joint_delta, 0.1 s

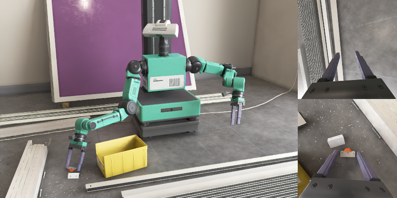R joints 27 11 56 69 -5 -63 158, 409 -607 16, 42 -32 -85, -60 -80 0, 62. L joints -17 77 8 126 75 -62 120, 457 295 177, 40 -26 -88, -91 0 -41, 50. Torso joints 20. Camera 1699 -517 791, -92 23 -31, 25 97 -2

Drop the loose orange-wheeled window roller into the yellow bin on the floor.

R501500500500499499501475 L499500501500500500500500
